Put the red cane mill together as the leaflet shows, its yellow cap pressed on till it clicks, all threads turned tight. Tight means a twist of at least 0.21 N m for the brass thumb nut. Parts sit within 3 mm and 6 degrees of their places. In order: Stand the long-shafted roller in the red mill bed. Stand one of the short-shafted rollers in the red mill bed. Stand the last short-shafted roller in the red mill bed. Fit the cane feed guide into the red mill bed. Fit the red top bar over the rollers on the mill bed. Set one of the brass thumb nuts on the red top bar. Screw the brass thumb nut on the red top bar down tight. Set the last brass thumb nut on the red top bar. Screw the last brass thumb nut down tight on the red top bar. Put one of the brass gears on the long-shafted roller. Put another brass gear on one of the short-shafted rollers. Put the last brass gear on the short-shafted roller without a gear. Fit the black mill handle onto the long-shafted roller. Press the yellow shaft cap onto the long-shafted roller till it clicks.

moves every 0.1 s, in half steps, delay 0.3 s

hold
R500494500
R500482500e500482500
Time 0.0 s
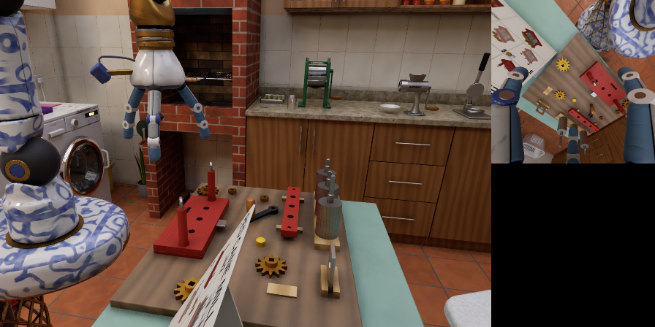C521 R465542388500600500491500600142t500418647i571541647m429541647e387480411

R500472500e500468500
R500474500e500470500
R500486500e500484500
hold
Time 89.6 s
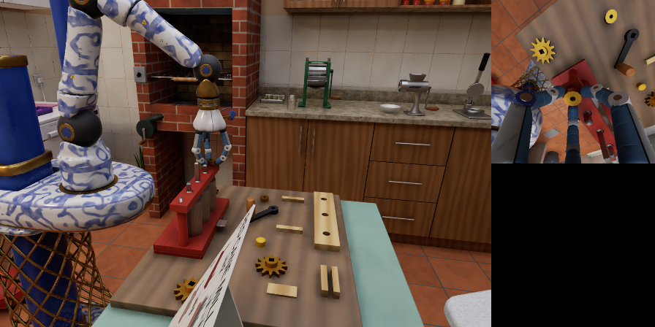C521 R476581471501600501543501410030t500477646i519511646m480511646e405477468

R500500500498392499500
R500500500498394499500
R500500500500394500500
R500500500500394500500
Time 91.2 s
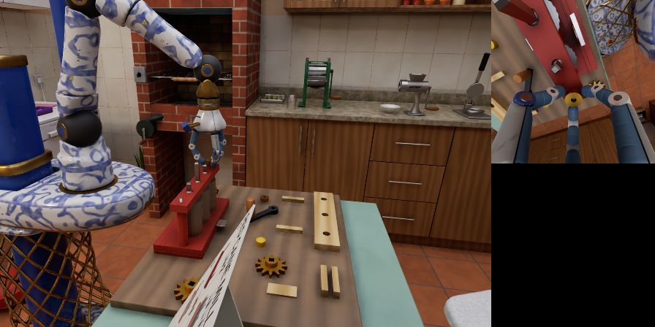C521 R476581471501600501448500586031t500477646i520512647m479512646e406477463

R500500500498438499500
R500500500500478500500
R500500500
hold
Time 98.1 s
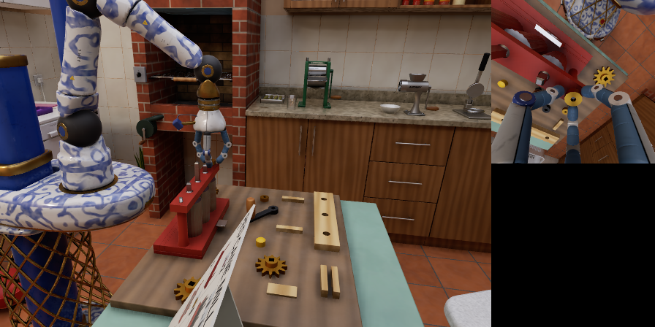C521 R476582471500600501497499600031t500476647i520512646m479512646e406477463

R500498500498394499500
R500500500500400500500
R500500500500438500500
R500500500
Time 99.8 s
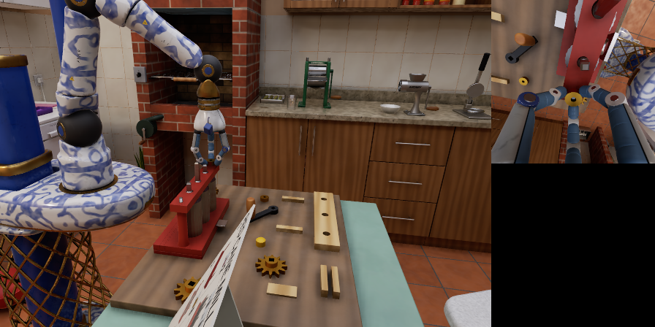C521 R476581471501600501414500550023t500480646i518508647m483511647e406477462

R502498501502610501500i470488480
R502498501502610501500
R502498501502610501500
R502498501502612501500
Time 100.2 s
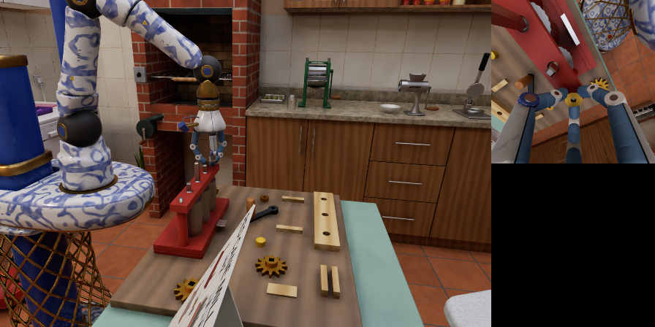C521 R476582471501600501478499598020t500483645i517506645m485511645e406477464

R502498501500612500500
R502498501500610500500
R502498501502610501500i469490480m526481480
R503498499502610501500
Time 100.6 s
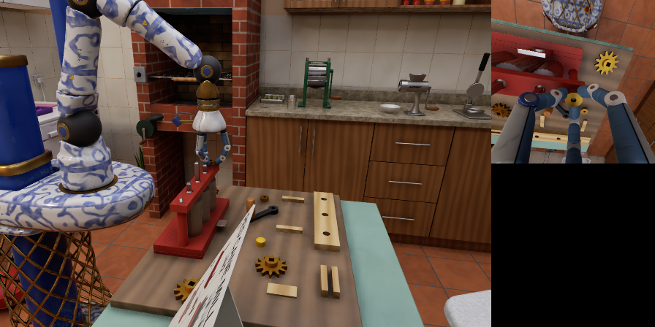C521 R476582471500600501558499581020t500483645i517506645m485511645e406477465

R503498499502610501500
R503498499500610500500
R503498499500608500500
R501498498501592498500
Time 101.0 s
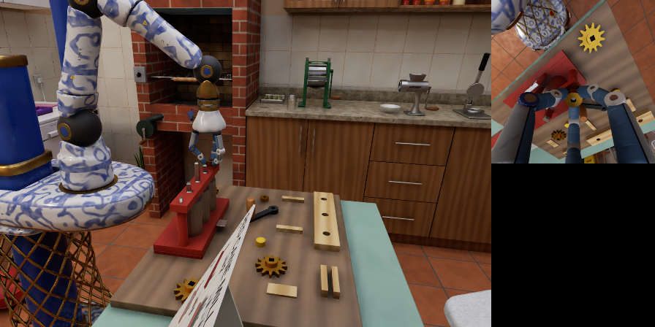C521 R476582471500600501599500511020t500483645i517507645m485510645e406477466

R501498498501576498500
R501498498502568501500
R501498498502566501500
R501498498500566500500
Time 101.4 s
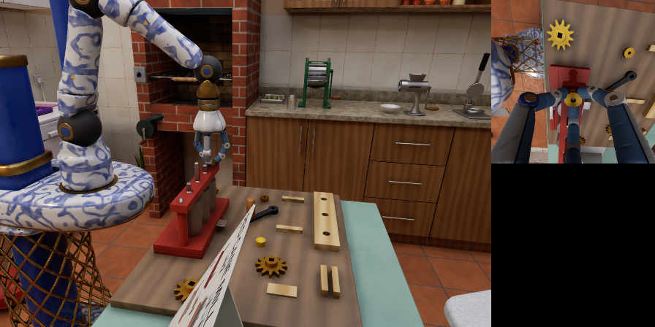C521 R476582472501600501579500438019t500483645i516507645m484510645e406477467

R501498498500566500500
R499498497500566500500i470490480
R499498497500566500500
R499498497500566500500
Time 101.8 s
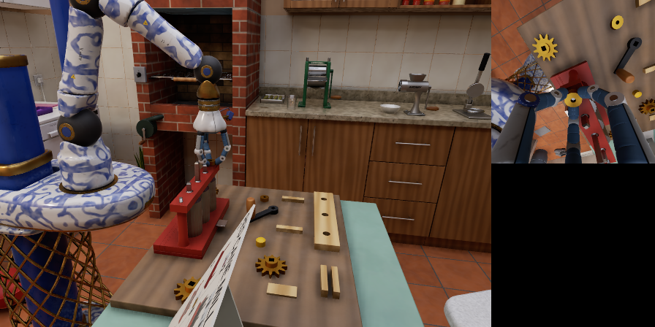C521 R476582472500600501538501408019t500483645i516507645m484510645e406477468

R499498497500566500500
R498498499500566500500
R498498499500566500500
R498498499500566500500t500520489i472493483m525483482
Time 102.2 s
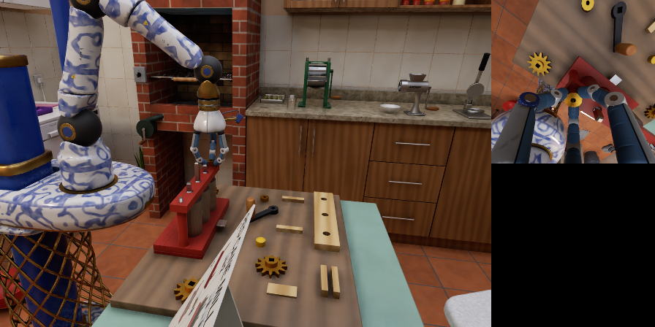C521 R476582471500600501489501401019t500483645i516507645m484510645e406477468

R498498499500566500500t500521488i470492481m526482481
R498498499502566501500t500522488i468492480m526480480
R500500500500488500500
Ri467494480
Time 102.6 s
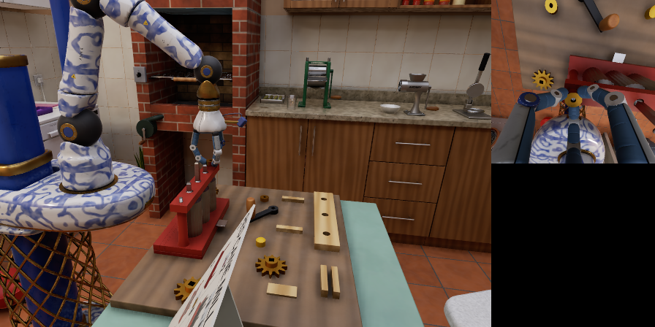C521 R476582471501600501442501418020t500483645i517507645m485511645e406477469

hold
hold
hold
R497500501500514500500
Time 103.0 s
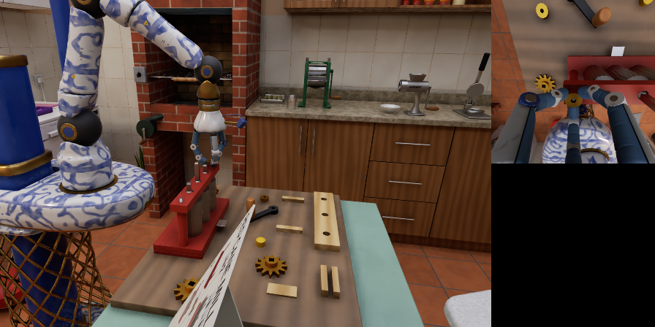C521 R476582471501600501437501423019t500483645i515508645m484510645e406477469

R497500501500526500500
R497498501500530500500
R497498501500530500500
R498500499500520500500m527478479
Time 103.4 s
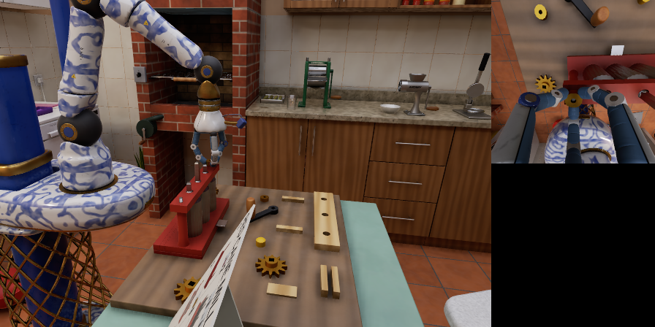C521 R476582471501600501432501427019t500484645i516508645m484511645e406477469

hold
Ri467495480m526477479
hold
R498498499500504500500m526476478
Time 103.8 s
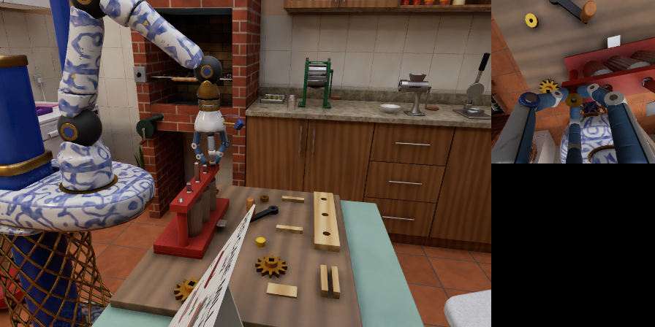C521 R476582471501600501421501439019t500484645i517506645m486513645e406477469

R498498499500510500500
R498500499500514500500i466496480m525475478
R498500499500512500500
hold
Ri466497480m524475479
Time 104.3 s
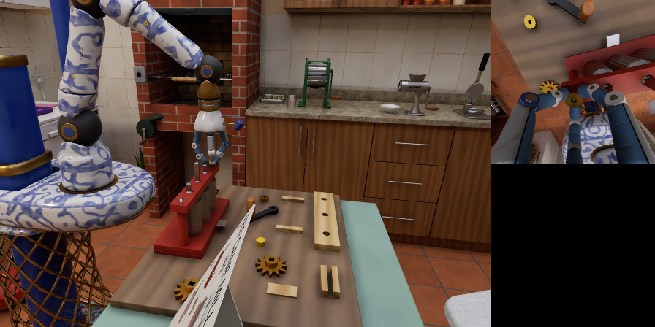C521 R476582471501600501419501442019t500484645i517506645m486513645e406477469

hold
Rt500516492i473495485m521483486
R497498501t500506497i491498496m507493496
R497496501t500499500i501500500m499500500
R498494499t500499500i500501500m499500500
R500490500500498500500t500499500i500502500m498501500
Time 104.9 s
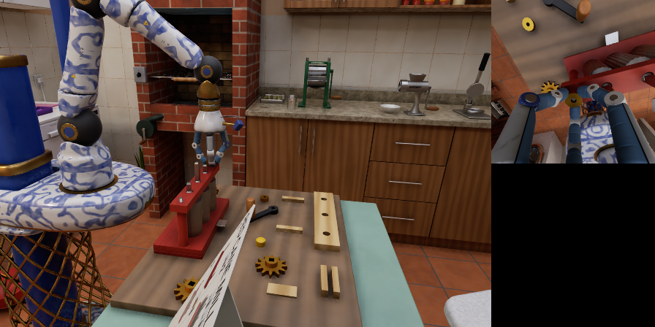C521 R476582471501600501417501444020t500484645i517506645m485513645e406477469

R504478501500486500500t500499500i500502500m498501500
R511468502500470500500t500494500i504504500m495502500
R528472509500450500500t500489500i508507500m490503500
R546482515500436500500i507507501m491502501
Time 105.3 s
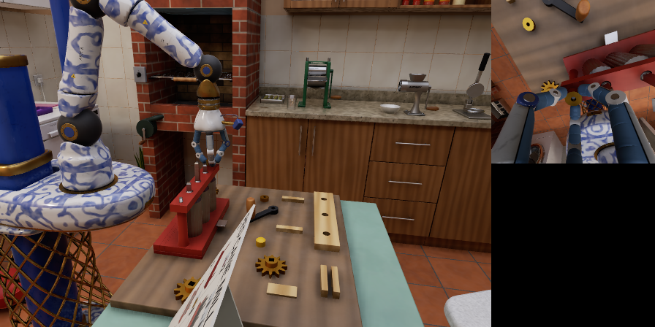C521 R476581471501600501417501444025t500481646i520506646m484514646e406477469

R556498517500430500500t500493501
R557508515498430499500i502503501
R556518517498430499500i501502500m498500500
R555524516500430500500
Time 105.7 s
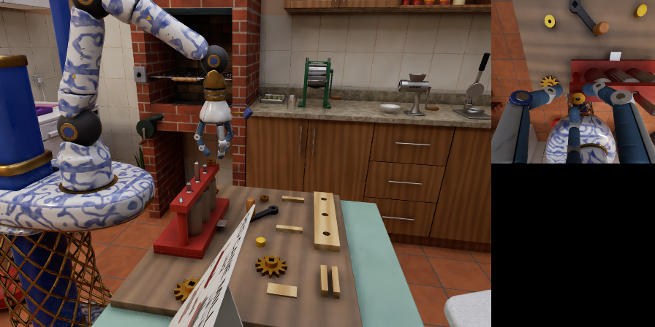C521 R482575473500600501441501419041t500472646i525512646m476516646e408477469

R553526515501430498500
R550528515501430498500
R547532516498430499500
R549536514498430499500
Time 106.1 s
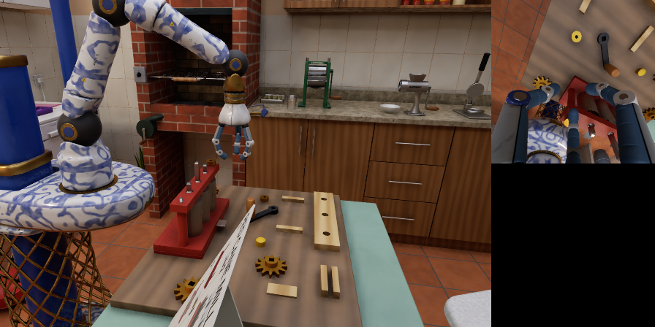C521 R494579477499600500491500400047t500469647i527515647m473516647e421482468

R547538513501430498500
R543540512501430498500e547538481
R538544512500430500500
R532548510500430500500
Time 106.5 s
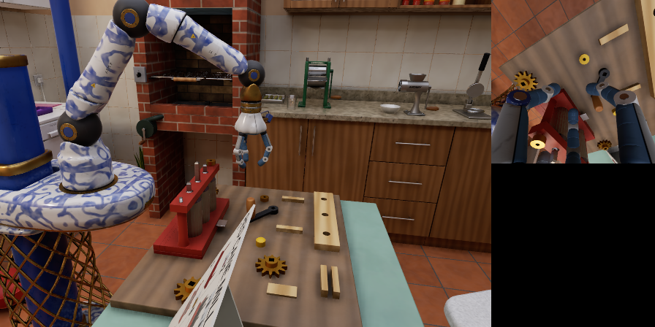C521 R505586480500600500544500410047t500469647i527516647m473516647e433489467

R523554509501432498500
R514554505501436498500
R507546500500450500500
R502536501498468499500
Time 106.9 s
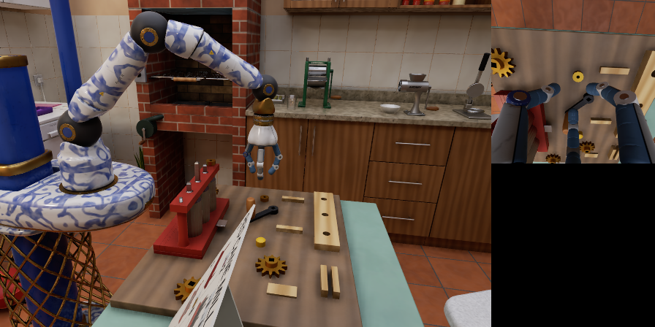C521 R514596483499600500584501445047t500469647i527516647m473516647e443498463

R500522500499486497500
R498510499501496498500
R498504499
hold
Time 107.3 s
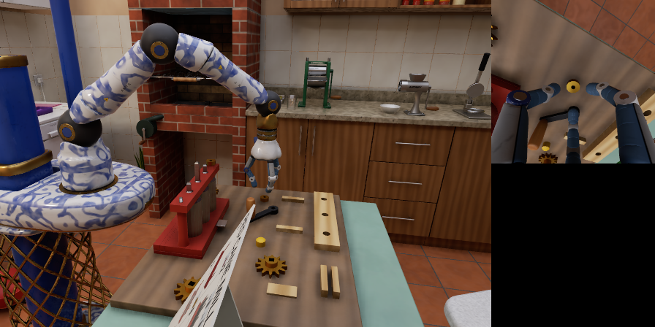C521 R516606483500600500598500480047t500469647i527516647m473516647e449504461

hold
hold
R500512500t500506500i496498500m504497500
R501526498
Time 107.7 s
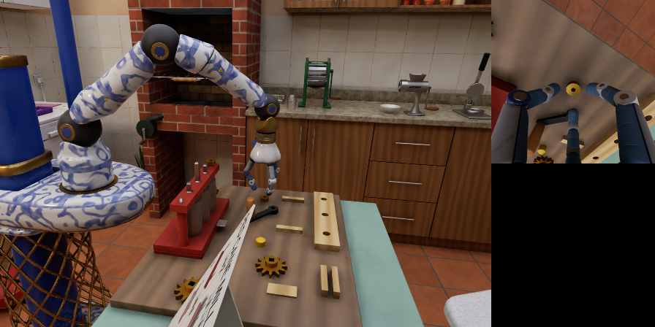C521 R516608484500600500598500482047t500469647i527516647m473516647e449504461

R501532498t500506500i496498500m504497500
R500532500t500506500i496497500m504498500
R498524499t500505500i496497500m504498500
R500514500t500506500i496497500m504498500
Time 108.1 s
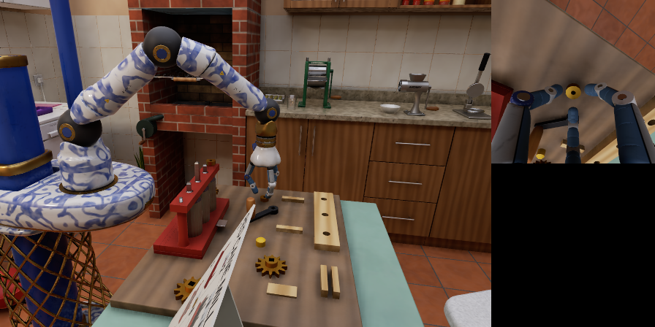C521 R516611483500600500598500482039t500474647i524514647m476514647e450505461

Rt500506500i496498500m504498500
Rt500506500i495498500m504498500
Rt500506500i495498500m504497500
Rt500502499i498499499m502499499
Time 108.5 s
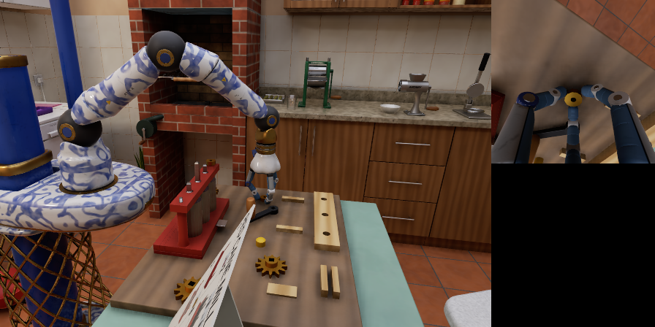C521 R516616483500600500598500482028t500480647i520511647m480512647e452508461

Rt500505497i494496496m507495496
Rt500509495i489492494m512492494
Rt500512494i486491492m515491492
R500486500i487492494m514492493
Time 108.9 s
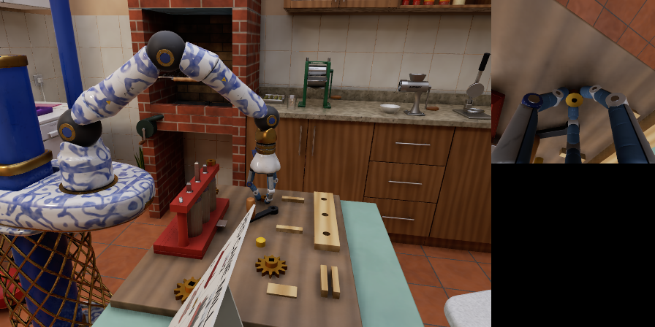C521 R516616483500600500598500482024t500483647i518511647m481511647e452507461

R500464500t500511495
R492442490500484500500
R479426474500458500500
R466420455499438502500
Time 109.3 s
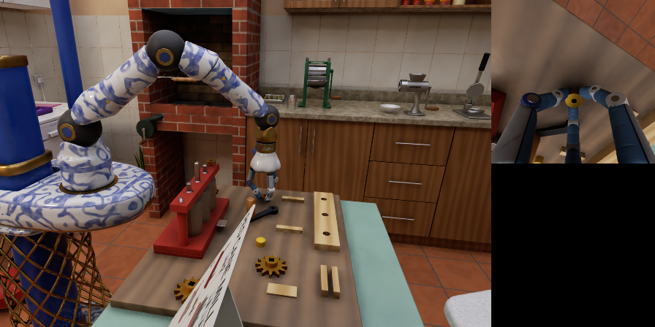C521 R516614483500600500598500482022t500484646i517510646m482511646e451507461

R457422439499428502500e440454449
R451428430501424503500
R446432427501424503500
R445436425499424502500
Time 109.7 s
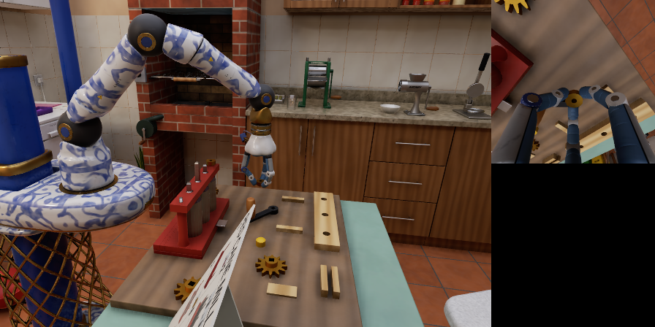C521 R511598476501600500599499516022t500484646i517510646m482511646e443499457

R444440423499426502500
R441444420501426503500
R439448419501424503500
R440452418499424502500e429478483
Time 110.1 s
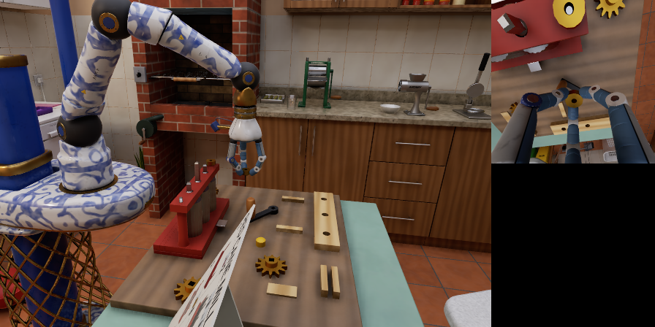C521 R499583460501600500574500567022t500484646i517510646m482511646e427489447

R439456416499424502500
R438462414501426503500
R435468414501426503500
R437482415500424500500
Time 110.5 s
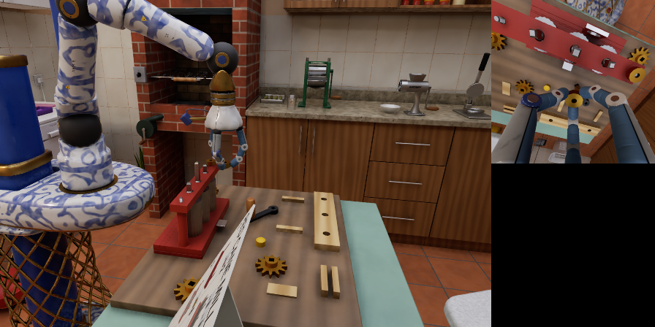C521 R486572442501600500526500597022t500484646i517510646m482511646e411483443

R437504415499426502500
R450526432499434502500
R472544459499448502500
R487546484499466502500
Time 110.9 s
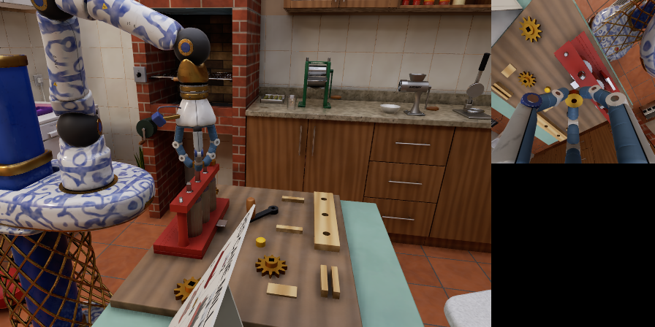C521 R472567424501600500470500595022t500484646i517510646m482511646e398479443

R496532495
R500516500500496500500
R500506500
R500502500
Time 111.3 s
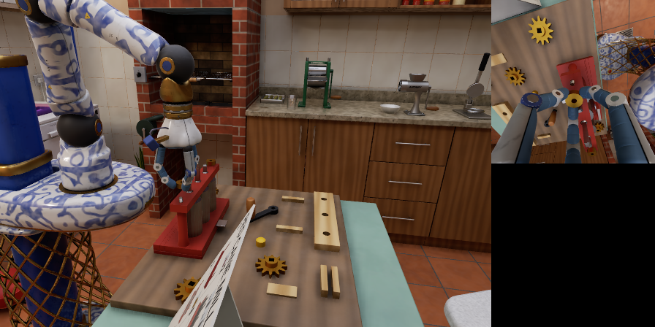C521 R467576416500600500440500580022t500484646i517510646m482511646e394481437

hold
hold
hold
hold
hold
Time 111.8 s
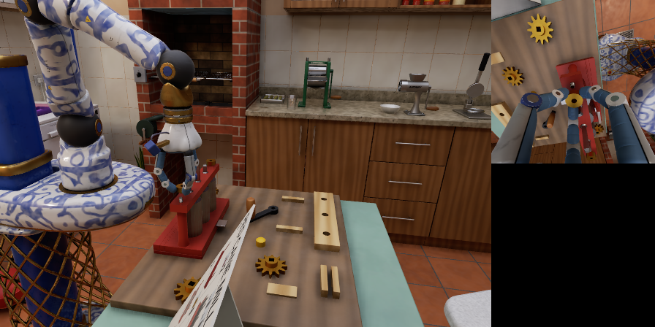C521 R467577416500600500440500580022t500484646i517510646m482511646e395482435

R499502497
R497504493
R497504491
R497504491499500497500
R498504492
R498504492
R499506494
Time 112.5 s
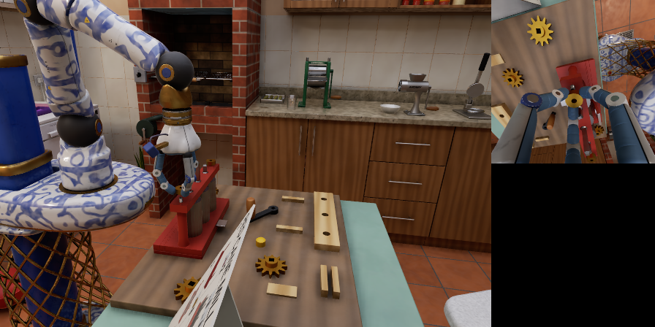C521 R466578414500600500440500580022t500484646i517510646m482511646e395482435

R501510498
R500510500
R500510500
R500506500
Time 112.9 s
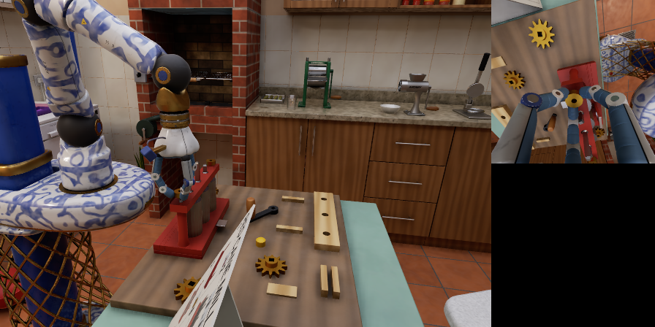C521 R466579413501600500440500580022t500484646i517510646m482511646e394483434

R500498500
hold
hold
hold
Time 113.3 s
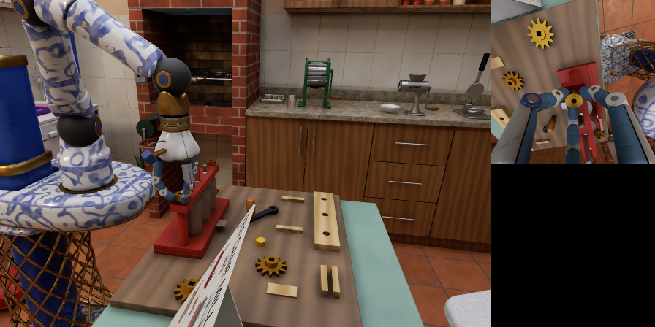C521 R466581413501600500440501580021t500484646i517510646m482510646e395483433

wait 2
R500500500500516500500t499512494i486491492m516491492
R500500500500536500500t499514493i483490491m519490490
R500500500500566500500i482490490
R500500500503592499500t499514493m518488490
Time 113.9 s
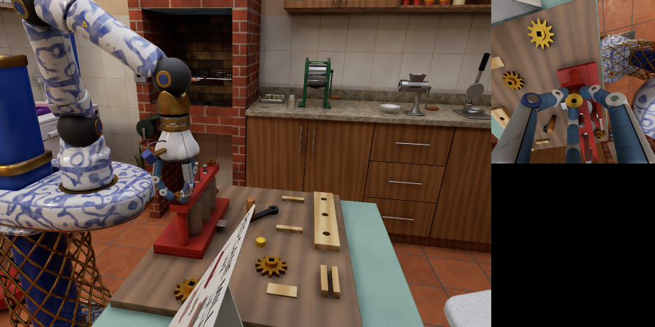C521 R466581413501600500440501580022t500484646i517510646m482511646e395483433

R500500500503602499500t499514493i482491490
R502500501500604500500
R502500501500604500500
R503500499500604500500
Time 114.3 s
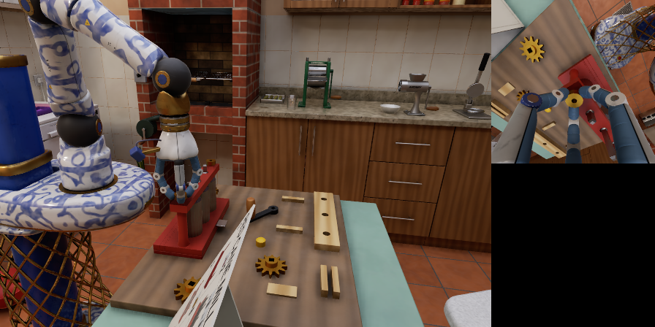C521 R466581413501600500483500599021t500484646i517509646m483511646e397482437

R503500499500604500500
R503498499500606500500
R504498498503606499500
R504500498501604498500i480492490m516488490
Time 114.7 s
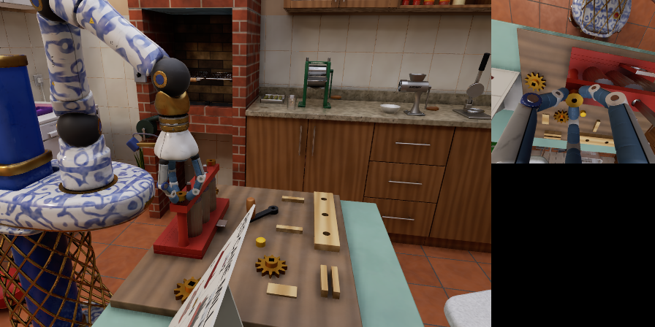C521 R466581413501600500558499582021t500484646i518509646m483511646e399480442

R504500498500604500500e504500505
R504500498500604500500
R502500497500604500500
R502500497500604500500
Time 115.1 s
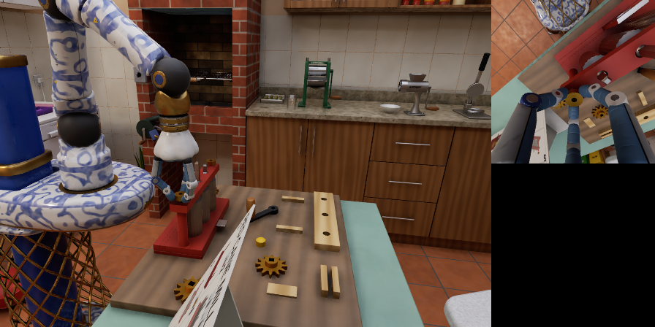C521 R466581413501600501599499516021t500483647i518508646m484511646e401479445

R503498495501606498500i480494490
R502498494501606498500
R501500496500604500500
R501500496500604500500
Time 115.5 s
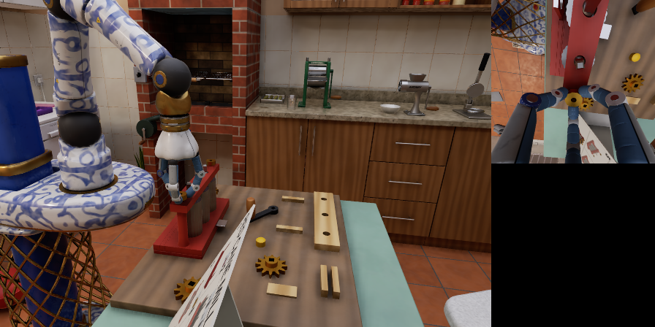C521 R466581413500600500580500441021t500483647i518508646m483510646e403479447

R501498496500604500500
R501498496500606500500
R499500494500606500500
R499500494500604500500
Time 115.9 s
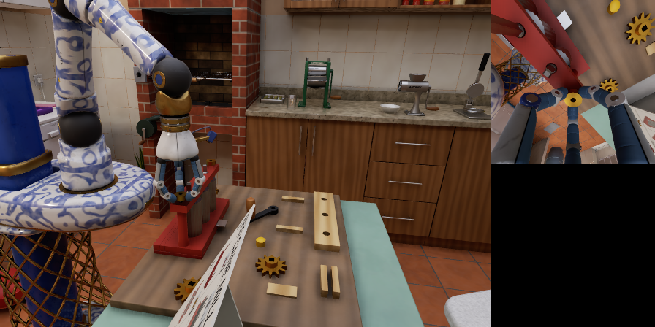C521 R466581413501600501514501401021t500483647i517509646m483509646e404479449

R498498496500604500500t500516492i483492491e502498501
R498498496500604500500
R497500498500604500500
R498498499501606503500
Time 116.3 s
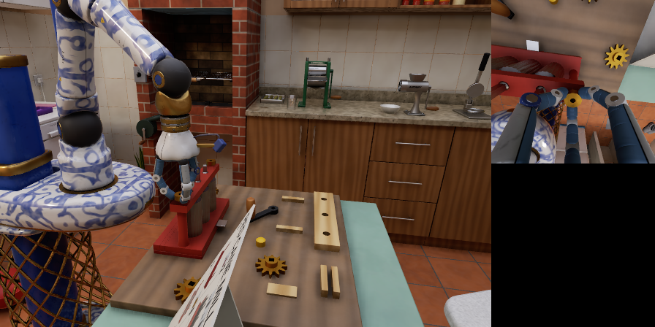C521 R466581413501600501439501421021t500483647i516509646m482508646e405479451

R498498499502606501500
R498500499500596500500t500517492i485491491m519491490
R498498499500560500500
hold
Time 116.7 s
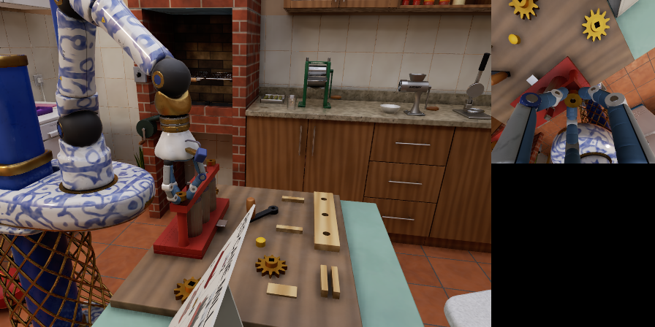C521 R466581413501600501401501489021t500483647i515509646m481508646e406479452

hold
hold
R497498501500490500500t500508497i492495496m510494496
R496496502500476500500t500500499i499500500m501500500
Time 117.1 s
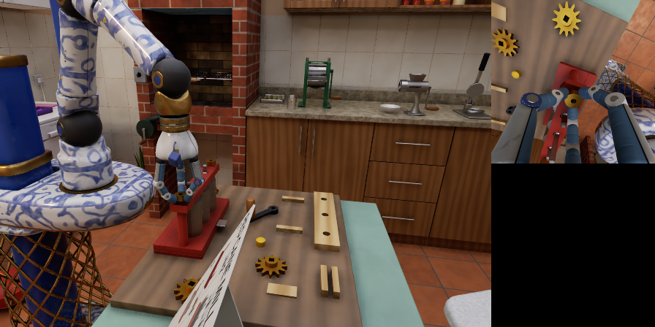C521 R466581413501600501406501535021t500484646i516509646m481510646e407479453

R496496502499442502500t500499500i501500500m500501500
R498498503499410502500t500499500i502501500m499502500
R499498502500396500500t500500499i502501500m499502500
R499500502500392500500t500500499i503502500m497502500
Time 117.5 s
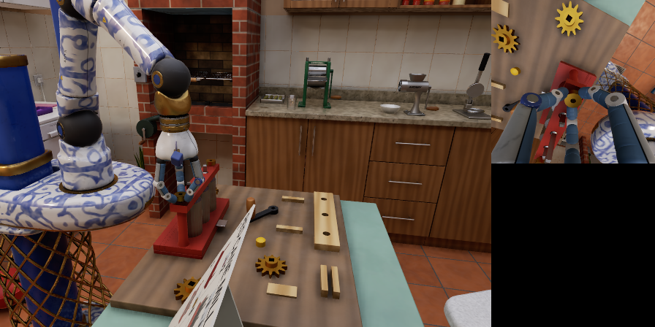C521 R466581413501600501404501527022t500482647i516509646m480509647e406478453

R499500502498390499500t500500499i502501500m498501500e490502490
R499500502498392499500t500500499m500500499
R497498501500392500500m502499500
R500500500500392500500t500501499
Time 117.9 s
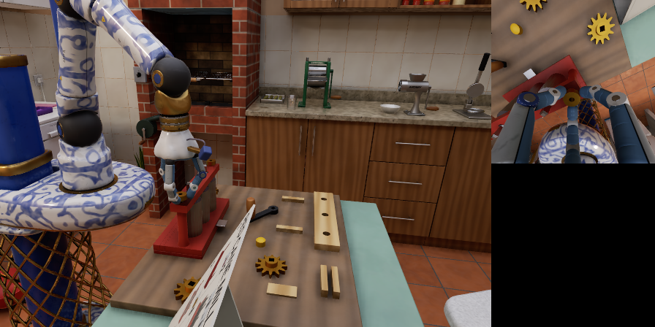C521 R466581413501600500410501456028t500479647i518510646m479511647e406478452

R500500500500394500500t500501499
R500500500500394500500
R501500498498394499500
R502500501498394499500
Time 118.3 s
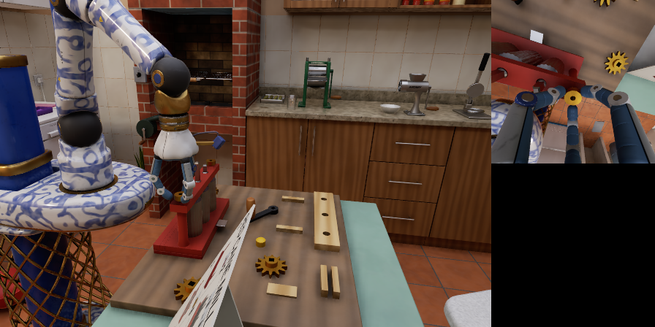C521 R466581413501600500471501404029t500478647i519511646m479511646e404479450

R500500500499394502500
R498500499499394502500e493502485
R500500500500392500500t500498501m499501500
R500500500500392500500
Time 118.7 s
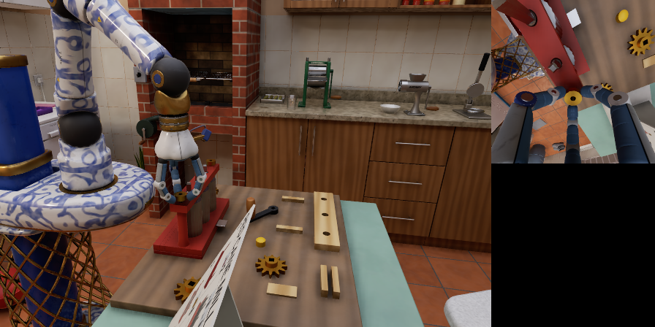C521 R466581413501600500549499413028t500478646i519511646m480510646e403479449

R500500500500394500500
R500498500498394499500t500499500
R500498500498394499500i501501500
R500500500499394502500e491504482
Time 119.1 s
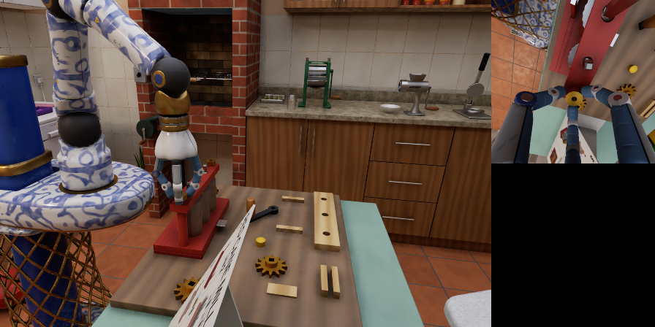C521 R466581413501600500597499476030t500477647i520511646m480511646e402479446

R500500500499394502500
R500500500500394500500
R499500502500394500500
R500500500498394499500
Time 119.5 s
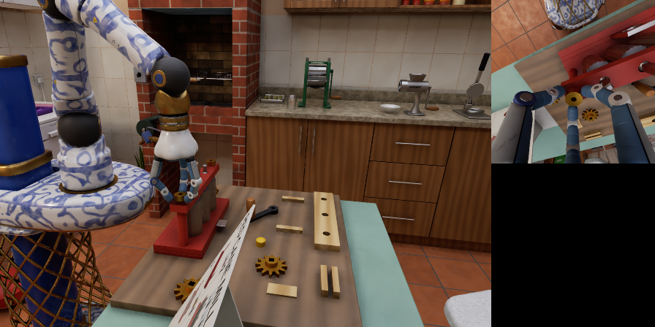C521 R466581413501600500584499554031t500476647i520512646m479511647e400480444

R500500500498394499500
R500500500500394500500e487508474
R500500500500392500500m500501500
R501500498500400500500
